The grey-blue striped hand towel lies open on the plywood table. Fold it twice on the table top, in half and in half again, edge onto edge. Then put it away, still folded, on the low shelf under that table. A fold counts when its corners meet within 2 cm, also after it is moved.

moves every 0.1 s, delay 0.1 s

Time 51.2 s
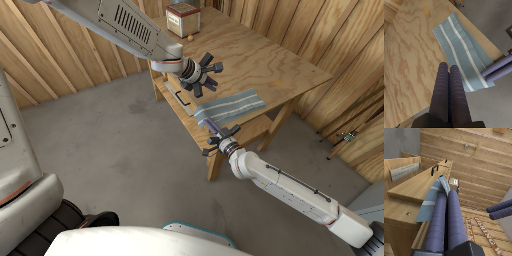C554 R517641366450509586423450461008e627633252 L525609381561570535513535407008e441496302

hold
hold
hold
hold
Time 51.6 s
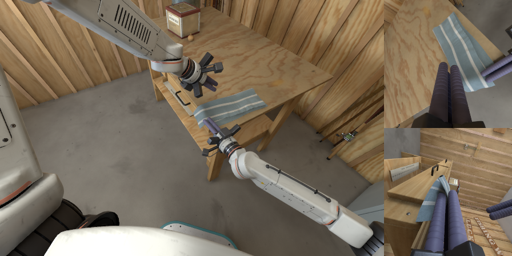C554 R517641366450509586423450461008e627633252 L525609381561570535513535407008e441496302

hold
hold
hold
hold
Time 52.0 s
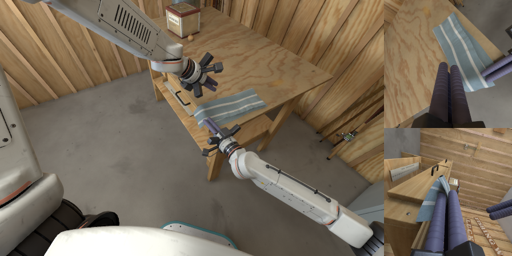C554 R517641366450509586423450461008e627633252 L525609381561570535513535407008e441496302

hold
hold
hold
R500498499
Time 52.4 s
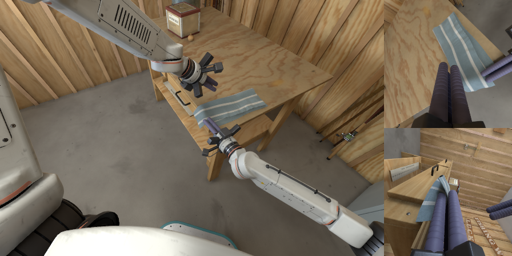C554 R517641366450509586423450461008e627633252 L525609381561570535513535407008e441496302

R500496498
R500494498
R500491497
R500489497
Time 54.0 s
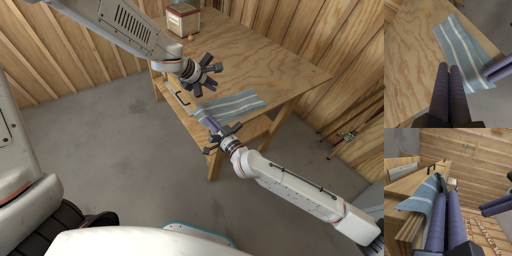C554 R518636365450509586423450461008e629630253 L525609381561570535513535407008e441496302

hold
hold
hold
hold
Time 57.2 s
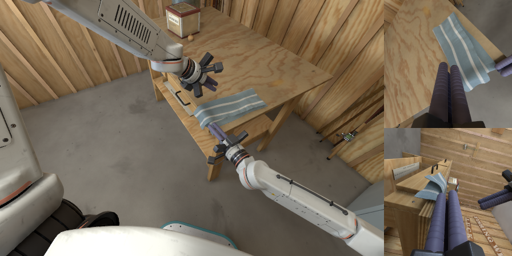C554 R522638357450509586423450461008e632630244 L525609381561571535513535407008e441496302

hold
hold
hold
hold
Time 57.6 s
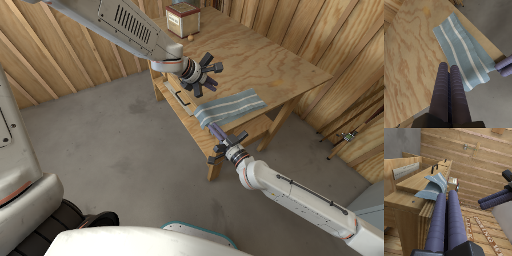C554 R522638357450509586423450461008e632630244 L525609381561571535513535407008e441496302

hold
hold
hold
hold
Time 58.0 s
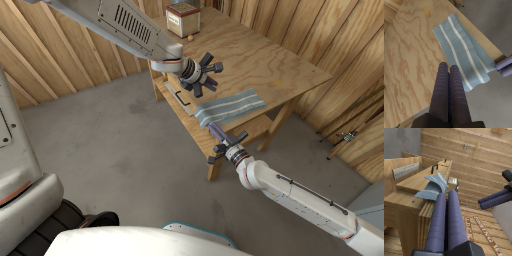C554 R522638357450509586423450461008e632630244 L525609381561571535513535407008e441496302

hold
hold
hold
hold
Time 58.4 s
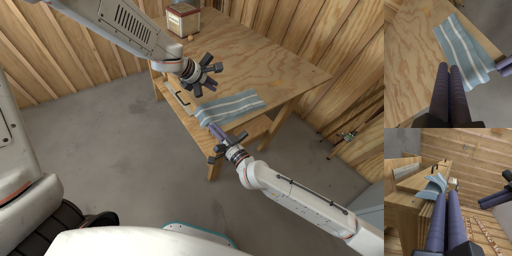C554 R522638357450509586423450461008e632630244 L525609381561571535513535407008e441496302

hold
hold
hold
hold
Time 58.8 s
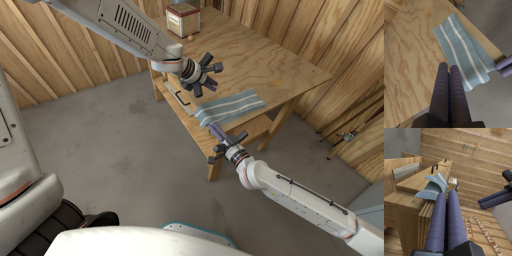C554 R522638357450509586423450461008e632630244 L525609381561570535513535407008e441496302

hold
hold
hold
R498499500499500499508
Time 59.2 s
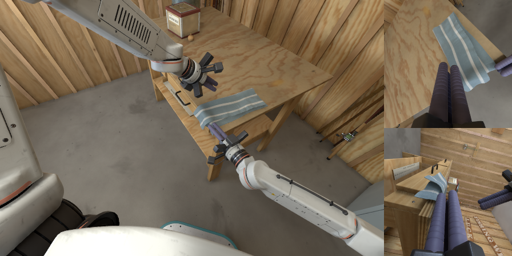C554 R522638357450509586423450461008e632630244 L525609381561571535513535407008e441496302

R498499502497501498512
R497499503495502497500
R495500504492503496528
R494500505491503495500
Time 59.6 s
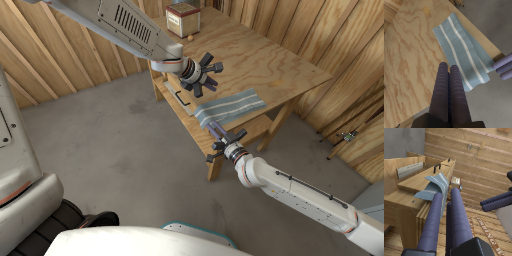C554 R521639358452515587421450465026e633628248 L525609381561571535513535407008e441496302

R494500505491503495513
R495500506491503495500
R495500506492503496500
R496500508495502497503e493495517
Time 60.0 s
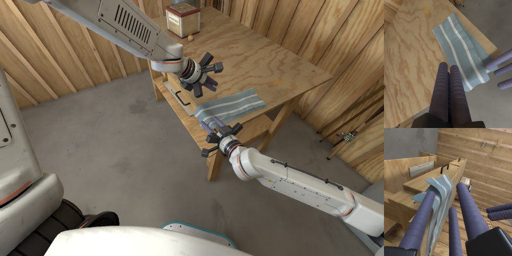C554 R519639361458530586416452475049e632621260 L525609381561571535513535407008e441496302

R496501509497501498500e493499513
R496501510
R495501510
R495500511
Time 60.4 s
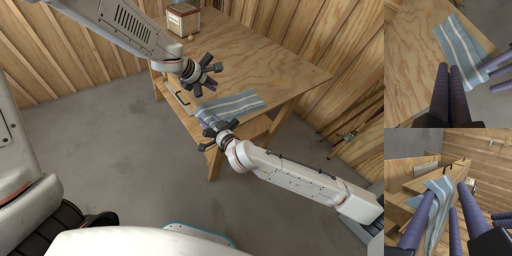C554 R517640365460534585414453479052e629620266 L525609381561570535513535407008e441496302

R494500511
R494501510
R495501510500500500497
R495500509
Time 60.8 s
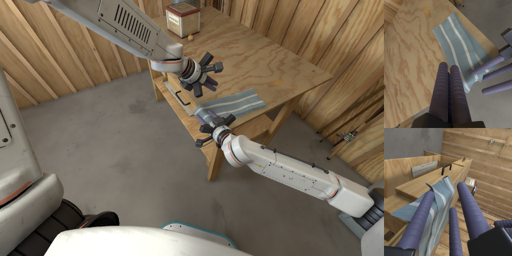C554 R515640371460534585414453479052e627620270 L525609381561571535513535407008e441496302

R495500508500500500485
R496500505e494504503
R498500502500500500486
hold
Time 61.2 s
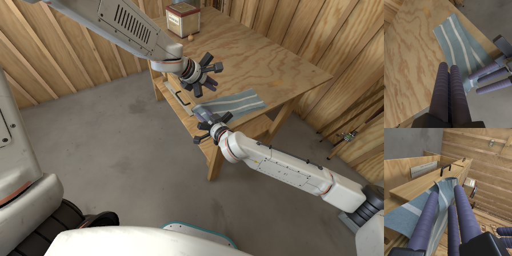C554 R513641374460535585414453479032e624621272 L525609381562570535513535407008e441496302

R500499498500500500488
R500499497
R501500498501500500490
R501500498
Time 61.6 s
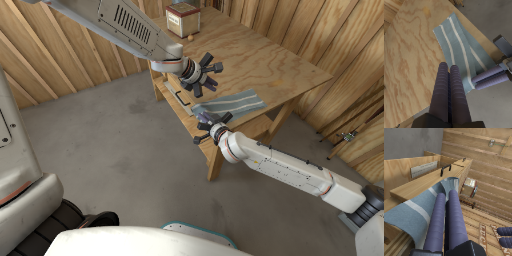C554 R513641373460535585414453479009e624621272 L525609381562570535513535407008e441496302

R500500498500500500500
hold
hold
R500499499
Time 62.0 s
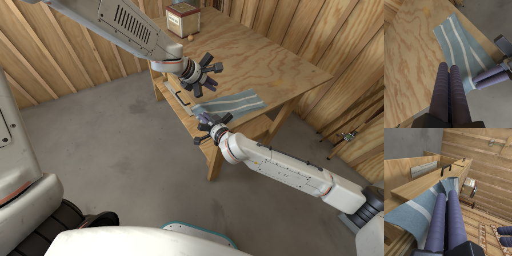C554 R513641373460534585414453479009e624622272 L525609381561570535513535407008e441496302

hold
hold
hold
R500499499
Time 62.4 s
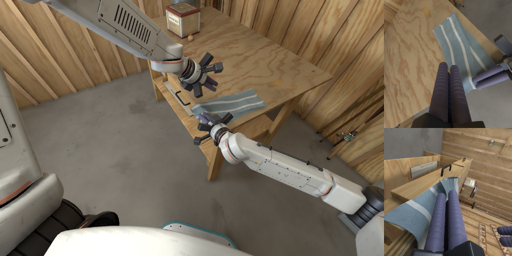C554 R513641373460534585414453479009e624621272 L525609381561570535513535407008e441496302

hold
hold
hold
hold
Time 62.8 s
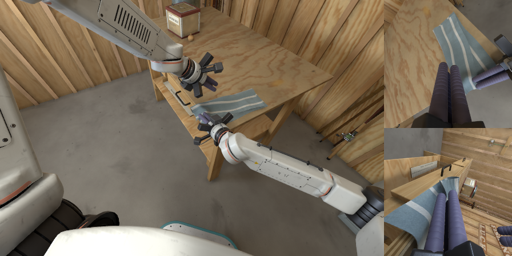C554 R513641373460534585414453479009e624621271 L525609381561570535513535407008e441496302

hold
hold
hold
hold
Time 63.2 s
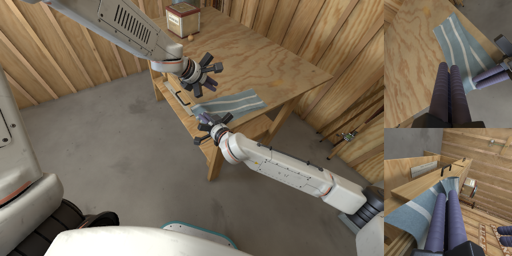C554 R513641373460534585414453479009e624621271 L525609381561570535513535407008e441496302

hold
hold
hold
hold
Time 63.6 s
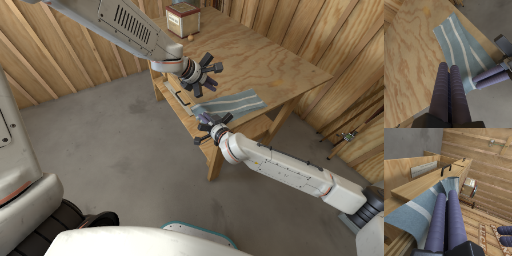C554 R513641373460534585414453479009e624621271 L525609381562570535513535407008e441496302

hold
hold
hold
hold
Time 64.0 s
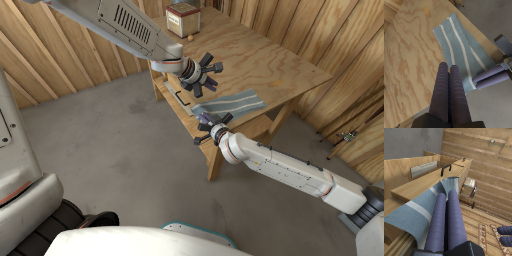C554 R513641373460534585414453479008e624621271 L525609381562570535513535407008e441496302

hold
hold
hold
hold
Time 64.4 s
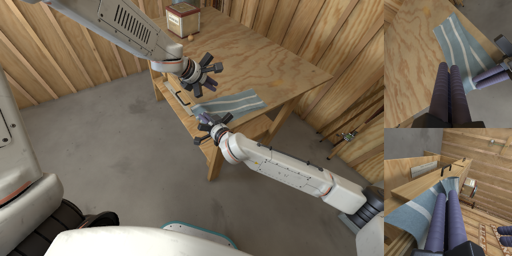C554 R513641373460534585414453479008e624621271 L525609381562570535513535407008e441496302

hold
hold
hold
hold
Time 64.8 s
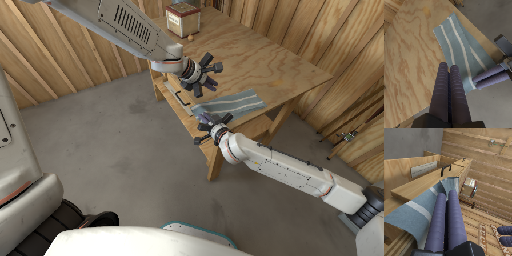C554 R513641373460534585414453479008e624621271 L525609381562570535513535407008e441496302

hold
hold
hold
hold
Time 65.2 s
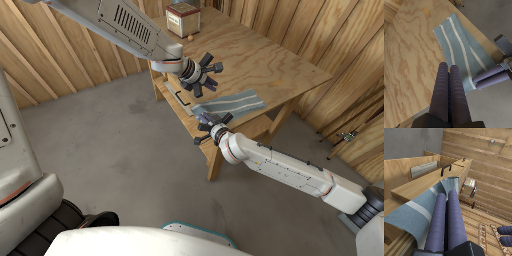C554 R513641373460534585414453479008e624621271 L525609381562570535513535407008e441496302

hold
hold
hold
hold
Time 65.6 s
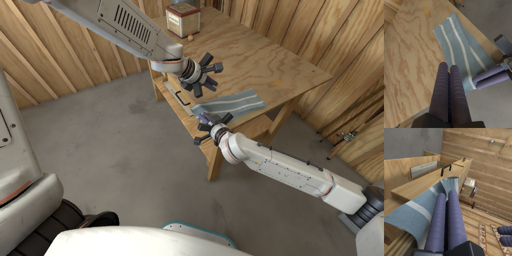C554 R513641373460534585414453479008e624621271 L525609381562570535513535407008e441496302

hold
hold
hold
hold
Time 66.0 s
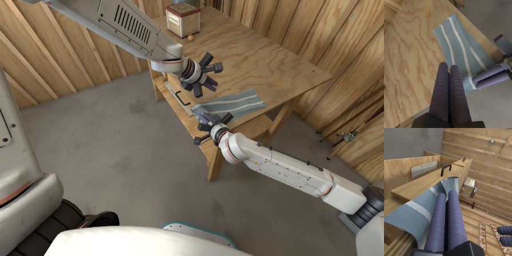C554 R513641373460534585414453479008e624621271 L525609381562570535513535407008e441496302

hold
hold
hold
hold
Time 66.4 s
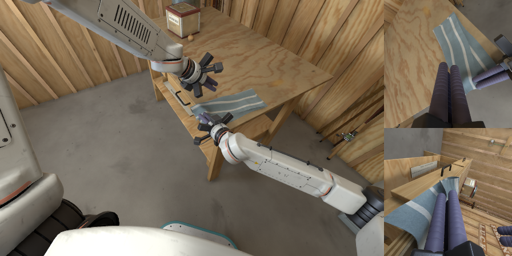C554 R513641373460534585414453479008e624621271 L525609381562570535513535407008e441496302

hold
hold
hold
hold
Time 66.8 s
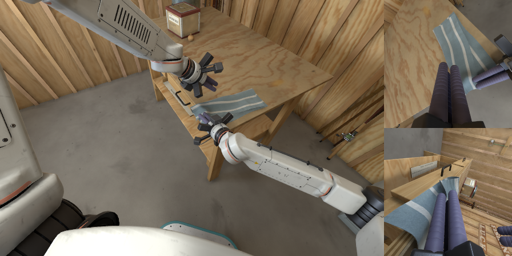C554 R513641373460534585414453479008e624621271 L525609381562570535513535407008e441496302

hold
R500498499
R501496497
R502494496
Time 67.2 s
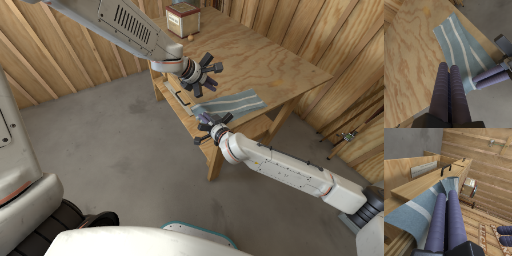C554 R513641373460534585414453479008e624621271 L525609381562570535513535407008e441496302

R502492495
R502491494
R502493495
R502495497
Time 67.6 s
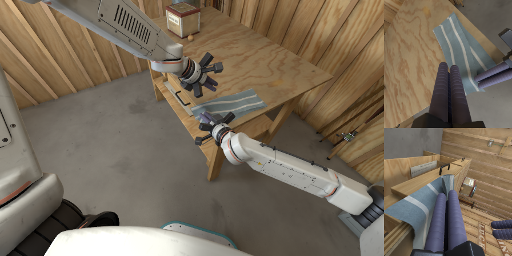C554 R514638371460534585414453479008e626620271 L525609381562570535513535407008e441496302

R501497498
hold
hold
hold
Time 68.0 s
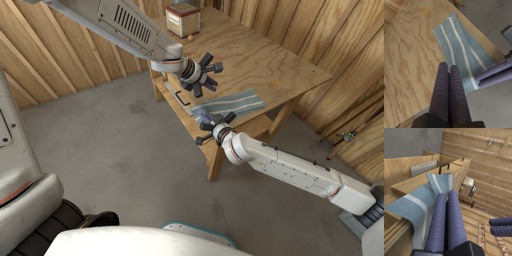C554 R515637370460534585414453479008e627619271 L525609381561570535513535407008e441496302

R499499499
hold
hold
hold
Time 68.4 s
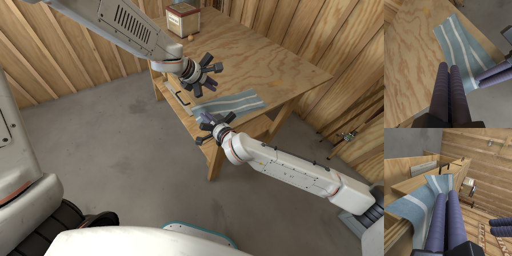C554 R514637370460534585414453479008e627619271 L525609381561570535513535407008e441496302

hold
hold
hold
hold
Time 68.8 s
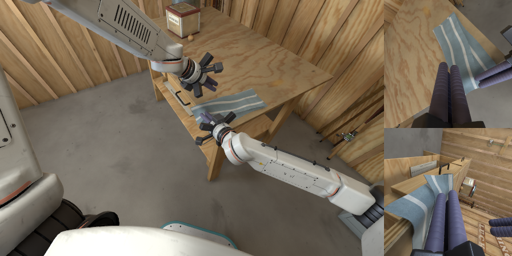C554 R514637370460534585414453479008e627619271 L525609381561570535513535407008e441496302

hold
hold
hold
hold
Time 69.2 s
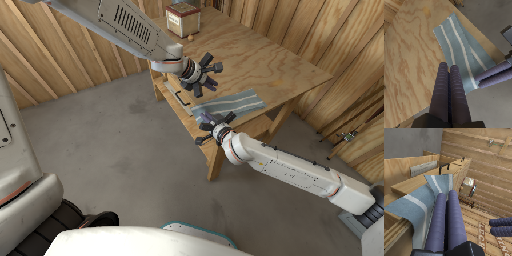C554 R514637370460534585414453479008e627619271 L525609381561570535513535407008e441496302

hold
hold
hold
hold
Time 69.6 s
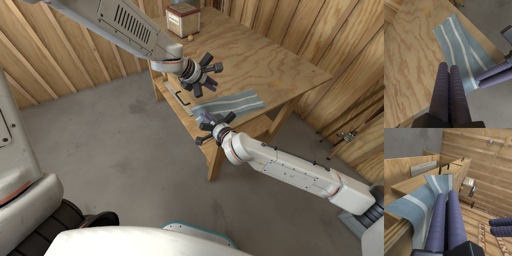C554 R514637370460534585414453479008e627619271 L525609381561570535513535407008e441496302

hold
hold
hold
hold
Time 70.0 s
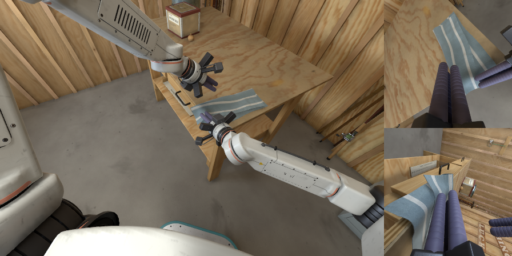C554 R514637370460534585414453479008e627619271 L525609381561570535513535407008e441496302

R499500498501500500507
R498501496502501501510
R497502494503501501500
R495503493504501502515
